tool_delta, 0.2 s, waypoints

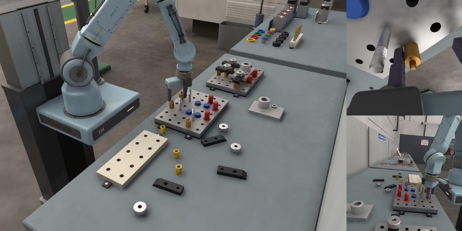R 47 621 1086, 0 100 -1, -91 0 -42, 62. Base. Camera 667, 0 56 83, 100 0 0

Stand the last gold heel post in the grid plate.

R500500480501500500500 B500499500
